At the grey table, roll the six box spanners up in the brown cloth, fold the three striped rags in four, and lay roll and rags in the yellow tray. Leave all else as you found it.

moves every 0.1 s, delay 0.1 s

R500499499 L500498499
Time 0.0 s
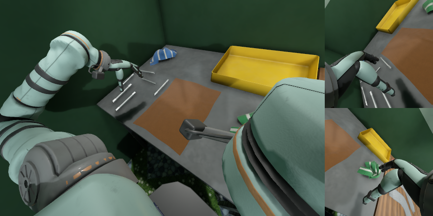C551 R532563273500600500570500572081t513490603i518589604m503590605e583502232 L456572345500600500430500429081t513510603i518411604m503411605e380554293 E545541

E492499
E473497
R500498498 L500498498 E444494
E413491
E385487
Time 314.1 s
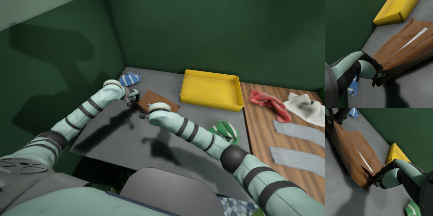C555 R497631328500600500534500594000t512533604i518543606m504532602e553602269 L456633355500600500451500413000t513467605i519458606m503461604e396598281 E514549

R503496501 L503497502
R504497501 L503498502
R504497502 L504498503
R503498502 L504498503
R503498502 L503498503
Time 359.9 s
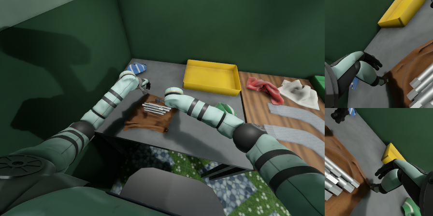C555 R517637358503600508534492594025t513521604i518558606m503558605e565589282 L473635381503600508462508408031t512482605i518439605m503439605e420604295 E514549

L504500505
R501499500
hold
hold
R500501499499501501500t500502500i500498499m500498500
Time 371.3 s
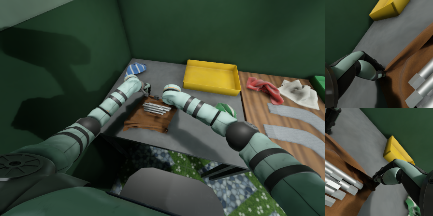C555 R516639358500600500542500591000t513541604i519545606m504536604e559588283 L473648384500600500458500409000t513468605i518457606m503463605e425603299 E514549

L500499497
hold
hold
hold
L501497498
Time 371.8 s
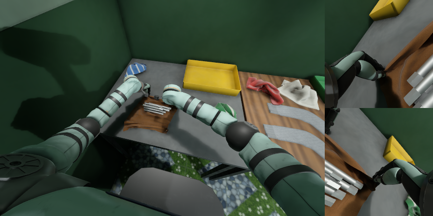C555 R516639358500600500542500591000t513541604i519545606m504536604e559588283 L473648383500600500458500409000t513468605i518457606m503463605e425603299 E514549

L500496498
R500497498 L500494498
L500492497
L500492496
R501498497 L500492497
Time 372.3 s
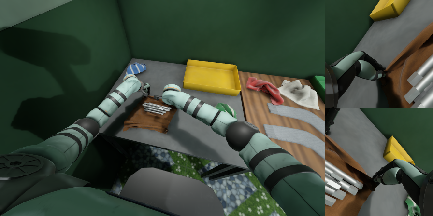C555 R515639357500600500542500591000t513541604i519545606m504536604e559588283 L472646382500600500458500409000t513468605i518457606m503463605e424603298 E514549

L500492497
R500498498 L500493496
R500498498 L499493495
L498493495
R501498497 L499493494
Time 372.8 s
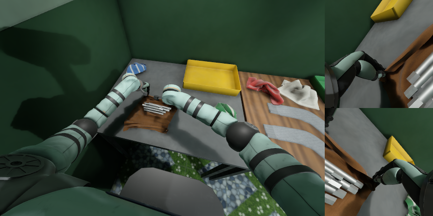C555 R515639357500600500542500591000t513541604i519545606m504536604e559588283 L472643381500600500458500409000t513468605i518457606m503463605e422603298 E514549

L499494494
L499494494
R500497498 L498494493
L498493493
R500498497 L498493494
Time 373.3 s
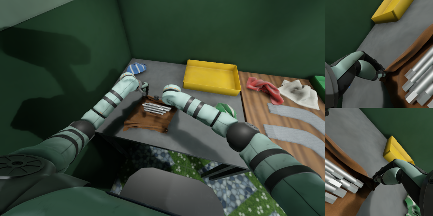C555 R515639356500600500542500591000t513541604i519545606m504536604e559589283 L471641378500600500458500409000t513468605i518457606m503463605e420604296 E514549

L498494494
R501498498 L499494494
L499493494
R500498498 L499494494
L499495495
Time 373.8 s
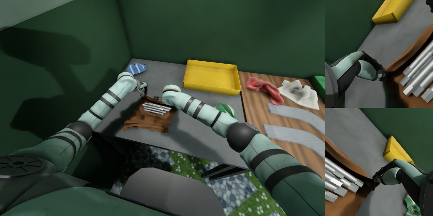C555 R515638356500600500542500591000t513541604i519545606m504536604e560589282 L470638375500600500458500409000t513468605i518457606m503463605e417604294 E514549

R501498498 L499495496
R501498498
L500497498
hold
hold
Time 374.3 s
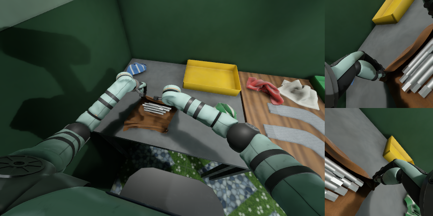C555 R515638356500600500542500591000t513541604i519545606m504536604e560589282 L469637374500600500458500409000t513468605i518457606m503463605e416604294 E514549

hold
hold
hold
hold
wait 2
R500498497 L500498497501500500500
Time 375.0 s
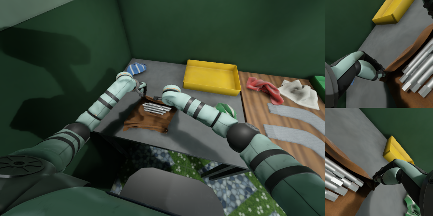C555 R515638356500600500542500591000t513541604i519545606m504536604e560589282 L469637374500600500458500409000t513468605i518457606m503463605e416604294 E514549

R500497496501499500500 L500497495
R500496496502499499500 L499496494502499499500
R500497495503499499500 L499497493502499499500
R500497494503498499500 L499497493502499499500
R500496495 L499496493502499499500
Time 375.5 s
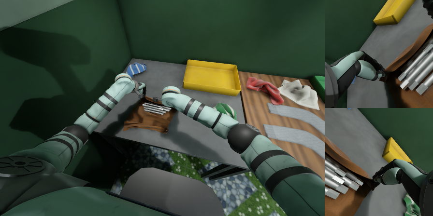C555 R515638354501600503541497591000t513541604i519545606m504536604e561590282 L468636372501600503459503409000t513468605i518457606m503463605e414605291 E514549

R500497495502499499500 L499496492503500499500
R499497495503499499500 L499496493503500499500
R499496494502499499500 L499496493502499499500
R500496494502499499500 L499496493502499499500
R500497495503498499500 L498497492502500499500
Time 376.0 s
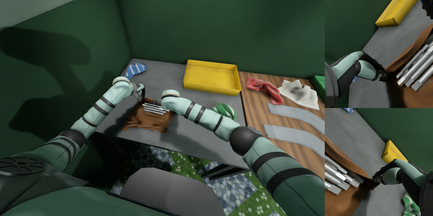C555 R514637352503600507539492592000t513541604i519545606m504536604e563592280 L468635369503600507460508409000t513468605i518457606m503463605e412607287 E514549

R500497495 L499497492502500499500
R500497495502499499500 L499497493502499499500
R499497495503499499500 L499497493502499499500
R499497494503499500500 L499497493503500499500
R500498494502498499500 L499498493503500499500
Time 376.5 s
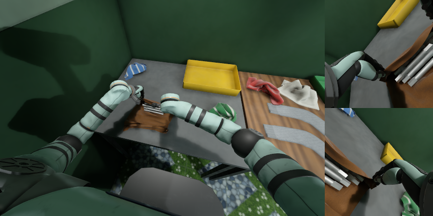C555 R514636350505599512536487592000t513541604i519545606m504536604e564593279 L466634365505599511461512409000t513468605i518457606m503463605e409608283 E514549

R499499494502498499500 L499499493503499499500
R499500494503499499500 L499501492502499499500
R499501493503499499500 L499501493502500499500
R499501493503499499500 L499501493503500499500
R499501493503498500500e504500499 L498501493503500499500
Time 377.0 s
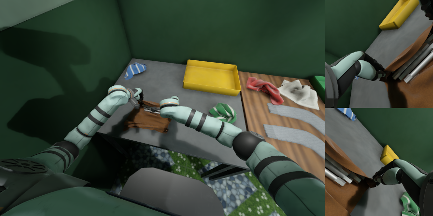C555 R513636348506598517533482592000t513541604i519545606m504536604e566595278 L466635362507598516462518409000t513468605i518457606m503463605e407610278 E514549

R500500494502498500500 L499501493502500499500
R500500494502499499500 L499501493503499499500
R499501493503499499500 L499502493503499499500
R499501493503499499500 L499501493503500499500
R499501493503498499500 L499502493
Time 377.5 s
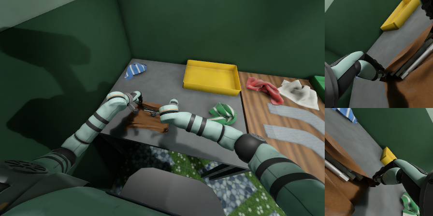C555 R512638344507597523530476592000t513541604i519545606m504536604e568597276 L464636359509597522464524410000t513468605i518457606m503463605e405612271 E514549

R499501494503498499500 L499502493502500499500
R500501494503499500500 L499502493503499499500
R500502494503498500500 L499502494504499499500
R499503494503498499500 L499503494504500499500
R499503494503498499500 L499503494503500499500
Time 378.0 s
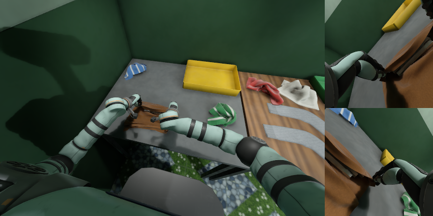C555 R511639342508596528527471592000t513541604i519545606m504536604e569599275 L464638356511596527465529411000t513468605i518457606m503463605e405614267 E514549

R499503494504497499500 L499503494503499499500
R500503495504497499500 L500503495504499499500
R500503495503498499500t504530481 L500503495504499499500
R500502495503498500500 L500503495503500499500
R500501496502498500500 L500502496502500499500
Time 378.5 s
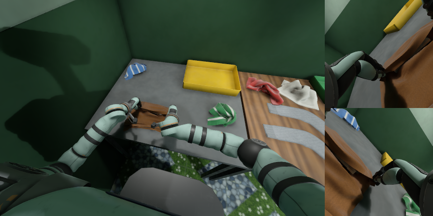C555 R511642340509594534523465591000t513541604i519545606m504536604e570600273 L463641354512594533466535413000t513468605i518457606m503463605e405616261 E514549

R500501497501499500500 L500501498
R500500498501500500500 L500499499
hold
R501498499
hold
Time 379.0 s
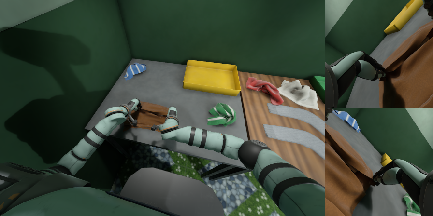C555 R511643339508593536521463590000t513541604i519545606m504536604e571601273 L463642353513593535467537413000t513468605i518457606m503463605e405616259 E514549

hold
R501499499 L501499498
R500500498 L500500498
R500502498 L500501498
R500502498e500498502 L500502498
R500502497 L500502497
R500502496 L500502496
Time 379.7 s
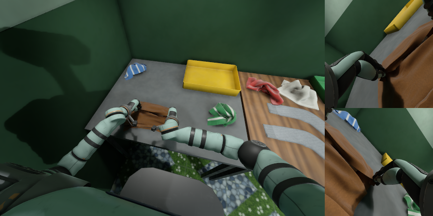C555 R510644339508593537521463590000t513541604i519545606m504536604e571600273 L463643353513593535467537413000t513468605i518457606m503463605e405616258 E514549

R500501495 L500501496
R500500495 L500500495
R500500495 L499500495
R500500495 L499500495
R500500495 L499500495
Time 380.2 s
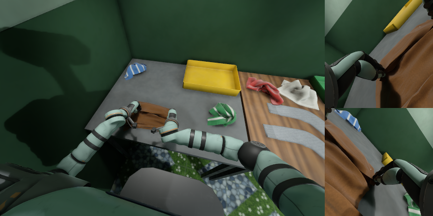C555 R510645337508593536521463590000t513541604i519545606m504536604e571601272 L462644351513593535467537413000t513468605i518457606m503463605e405617256 E514549

R500500495 L499500495
R500500496 L500500496
R500500497 L500499497
hold
hold
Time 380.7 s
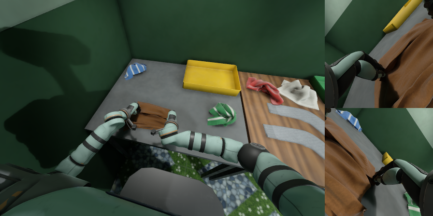C555 R510646335508593537521463590000t513541604i519545606m504536604e571602271 L462645349513593535467537413000t513468605i518457606m503463605e405617254 E514549

hold
Lt498495497i499498500m500491501
Lt496509500i499492502
Li499492501
Lt497509500i500492501m500491500
L501499499i500492501m500491500
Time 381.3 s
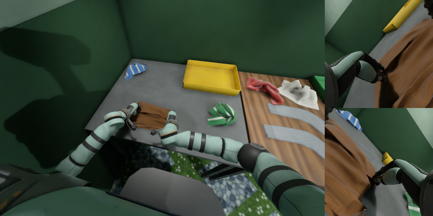C555 R510646335508593536521463590000t513541604i519545606m504536604e571602271 L461645349513593535467537413010t510475605i517450607m503454606e404617254 E514549

hold
Li500492501
Li500492501
Li501492500
Li501492500
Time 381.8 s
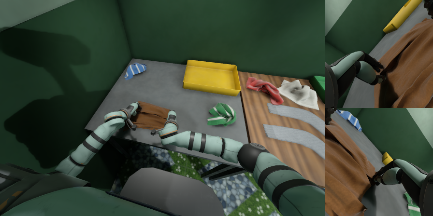C555 R510646335508593536521463590000t513541604i519545606m504536604e571602271 L462645349513593535467537413019t510476604i517441609m503447606e405617254 E514549

Li501492499
Li500492499
Rt502518490i498488495m500503499 Li500495499
Rt498493499i498508501m500509501 Li500500499
Ri498508501 Li500503499
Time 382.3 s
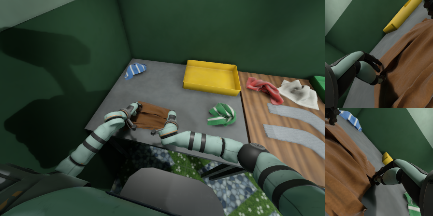C555 R510646335508593536521463590000t514543603i520546606m504538604e571602271 L462645349513593535467537413025t510476604i518431607m503447606e405617254 E514549

Rt497488501i498508501m500509500 Li500504499
Rt495481503i499508500m500510501 Li500505499
Ri500508500m500511502 Li500504499
Ri500508499
Ri500507499
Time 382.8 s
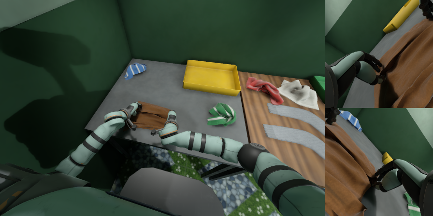C555 R510646335508593536521463590016t510526604i518559607m504551605e571603271 L462645349513593535467537413022t510476604i518437606m503447606e405617254 E514549

Rt500499500i500504499
Ri500500499
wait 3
R501497498 L500497499
R501496498 L500496498
R500495498 L500494498
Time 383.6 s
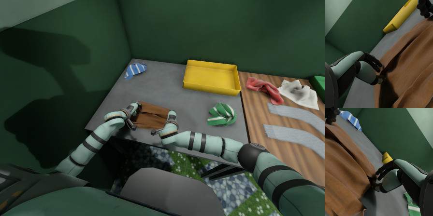C555 R510646335508593536521463590021t509524604i518562606m504553605e571603271 L462645349513593535467537413021t510476604i518438606m503447606e404617254 E514549

R500493497 L500492498
R500491497 L500491497
R501491497 L500491497
R501491497 L500491497
R501492497 L500492497
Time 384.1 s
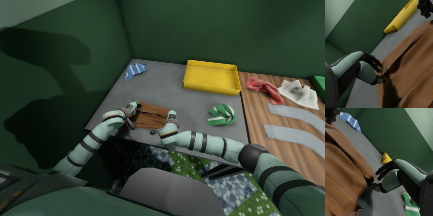C555 R510643334508593536521463590021t509524604i518562606m504553605e571603270 L461642348513593535467537413021t510476604i518438606m503447606e403616254 E514549

R500494498 L500494498
R500496498e500497503 L500495499
hold
R501498499
hold
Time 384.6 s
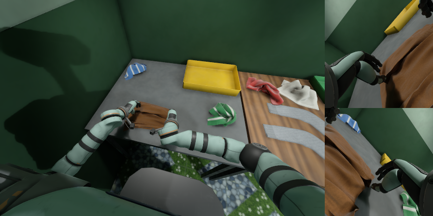C554 R510640333508593536521463590021t509524604i518562606m504553605e572602271 L461640348513593535467537413021t510476604i518438606m503447606e403616254 E514549

hold
R503497499500498500500 L502497498
R506494498500495500500 L505494498501499500500
R510492497500492500500 L508491499
R514490497499489500500 L510489499500499500500
R517488497498487500500 L512487499500498500500
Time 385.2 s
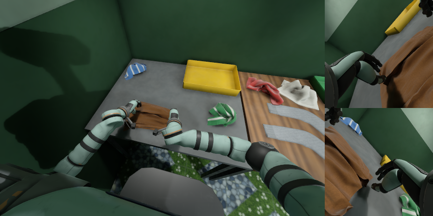C555 R512639333506593537514463592021t509524604i518562606m504553605e577600271 L463638348513593535468538413021t510476604i518438606m503447606e405617254 E514549

R519487497498485500500 L513486499500498500500
R519487497499485500500e536469504 L513485500500498500500
R519488497499485500500 L513486500500498500500
R519489499499485500500 L513490499500498499500
R519490501500484501500 L513492500
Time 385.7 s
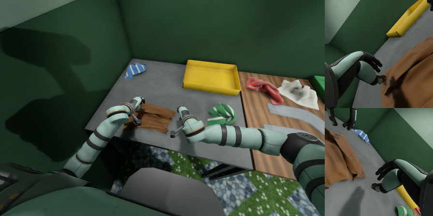C554 R521633332496594535488465593021t509524604i518562606m504553605e596586273 L469631348512593535471537412021t510476604i518438606m503447606e411620257 E514549

R519493502500484501500 L513494500499500498500
R519495503500485500500 L512496500499500497500
R518495504501485500500e518474495 L512497501
R518495505501485501500 L512498501500499498500
R518495505500485501500 L512498501499499497500
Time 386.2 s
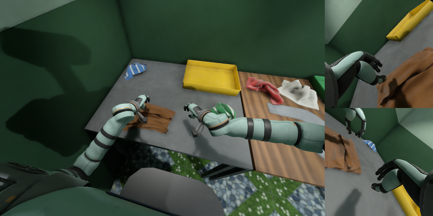C555 R532629334485593533459464584021t509524604i518562606m504553605e611568268 L477629348515593535473538411021t510476604i518438606m503447606e419622260 E514549

R518495504500485501500 L511497501499500497500
R517495504501486501500 L510497501500500498500
R514495503501487501500 L509498500500500498500
R510497502500491500500 L507498500
R507497501500494500500 L504498500500500499500
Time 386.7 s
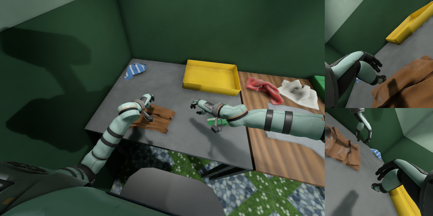C555 R541627336476593529439462570021t509524604i518562606m504553605e616560266 L483628349519592534476538411021t510476604i518438606m503447606e423623261 E514549

L502498499
hold
hold
hold
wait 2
R498499500 L498499500
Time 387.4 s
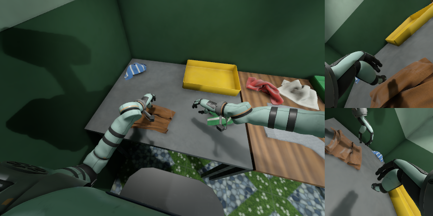C555 R542627336474593528437462568021t509524604i518562606m504553605e616559266 L484628349520592534476538411021t510476604i518438606m503447606e424623261 E514549

hold
L499499499
hold
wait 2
Lt511496501i500492500m500496501
Lt533482495i502471496m500477504
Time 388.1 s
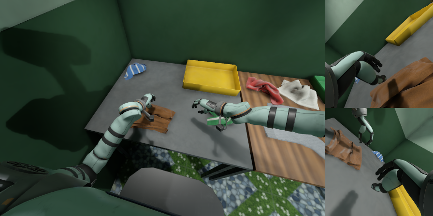C555 R542627336474593528437462568021t509524604i518562606m504553605e616559266 L483628349520592534476538411022t512476604i518436606m503446606e424623261 E514549

Lt543467483i504452484m500451499
Lt535455469i504455479m500441487
Lt507451463i503471481m500450478
Lt493465471i501487489
Lt489481485i501494494
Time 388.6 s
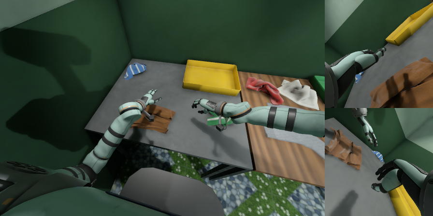C555 R542627336474593528437462568021t509524604i518562606m504553605e616559266 L483628349520592534476538411026t554419567i522383585m503377591e424623261 E514549

Lt493495497m501494494
R498499499t503502501i500496500m500497500 Lt497498500i500498498
R492500497499501499500t503504501i500490500m500496500 L499498500t498499500
R484500496497502498500t503505500i500488500 L499498501
R473501495496504496500t502505499i500497499m500497499 L498497503
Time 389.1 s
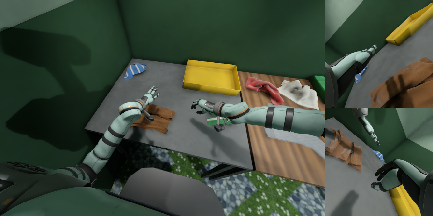C555 R540628336475593527437464569015t512526605i518556606m504550606e615559267 L483628350519592534476538411025t547413563i523379581m504371586e424623261 E514549

R464503493494505495500t502514495i500493497m500495498 L497497504500501500500
R461503491493505495500t500503499i500497499m500499499e469491529 L497497504t501500500
R460504491494506494500t501507498i500492499m500498499e465492529 L497496505500501500500
R461505491494506494500t501509497i499490498m500497499 L497496505
R462507491493505494500t501512495i499490496m500496498 L497496504500501500500
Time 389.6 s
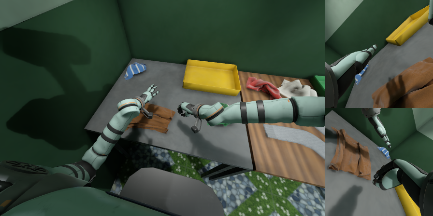C555 R520630332487598518442478578000t513535602i518547604m504547604e601555281 L482627352520592533474537411025t548413562i522379581m504371586e423622264 E514549

R463511490492505494500t499493502i500504501m500503501 L498496504t499500500
R464514490492505495500m500505502 L498496504500501500500
R466515491493504496500t500492503 L498496504
R470515492494504496500e461505510 L498496504500501500500
R480512494496503497500 L498496504t498499500
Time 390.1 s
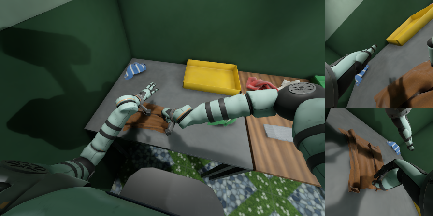C555 R499639327498600502449497586007t513530604i517549605m504549605e574557292 L481626355520592532473537411025t548413562i522379581m504371586e421620268 E514549

R489509496498501498500 L498496504
R496508498 L499496504500501500500t501500500
R500507499 L499496504t501500500
R501506499 L499496504501501500500
R501506499 L499496504t499500500
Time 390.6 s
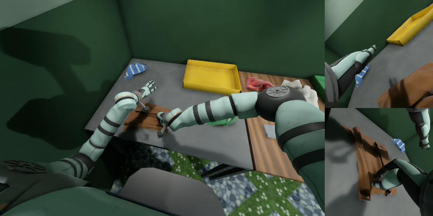C555 R496644326500600500450500586007t513529605i517549605m504549605e570560293 L480625358521592532472537412025t547413562i522379581m504371586e420619270 E514549

R501507499 L498496504500501500500t501500500
R501506499 L498496504t499500500
R500504499 L499496503500501500500
R501503499
L500498500
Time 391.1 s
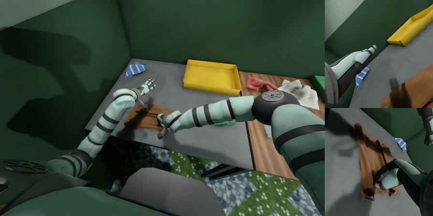C555 R496648326500600500450500586007t512529605i517549605m504549605e569564292 L479623361522592532470537412025t546413562i522379581m504371586e419618273 E514549

Lt501500500
R501500499
hold
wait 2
Rt500499500 L501498499
L502498499
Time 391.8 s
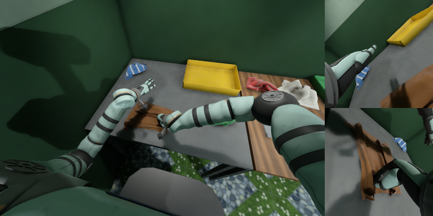C555 R496648326500600500450500586007t513530605i517549605m504549605e569564292 L479623361522592532470537412025t547413562i522379581m504371586e418618273 E514549

hold
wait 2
R501500498
R500500497
R500500496
R499500495
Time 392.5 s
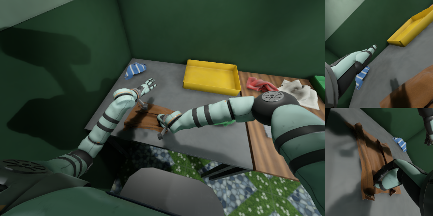C555 R496648325500600501450500586007t512530604i517549605m504549605e569564292 L479623361522592532470537412025t547413562i522379581m504371586e419618273 E514549

R499500494
R499500493t501498500
R498500493
R498500493t501498501
R499500493
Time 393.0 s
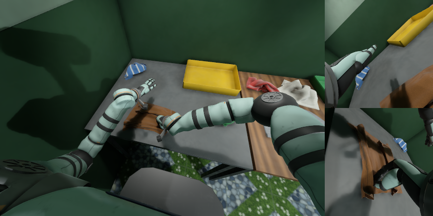C555 R495648323500600501450499586007t512530604i517549605m504549605e569565292 L479623361522592532470537412025t547413562i522379581m504371586e419618273 E514549

R499500493t501504499i500498499m500499499
R498500492t501508498i500495499m500497499
R498500492
R498499493t501504499e497499500
R498499493t500501500i500499500
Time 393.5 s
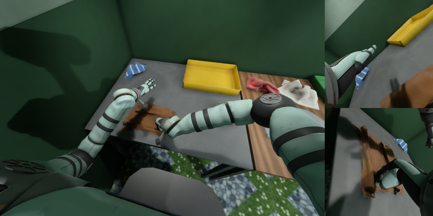C555 R494648320500600501450499586000t513536603i517546604m504547604e569566291 L479623361522592532470537412025t547413562i522379581m504371586e419618273 E514549

R498499494t500499500
R499499494t500498501i500501501m500500501
R500499495t500498501
R500499497t500498501i500501500
hold
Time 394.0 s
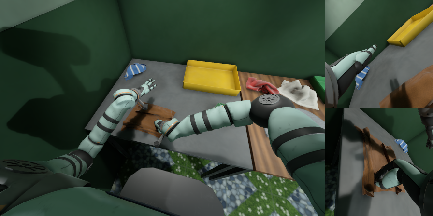C555 R493649318500600501450499586000t513535603i517546605m504546605e569566292 L479624361522592532470537412025t547413562i522379581m504371586e419618273 E514549

hold
R500500498t500499500
R500500497
R500499495
R499499494
R498499494
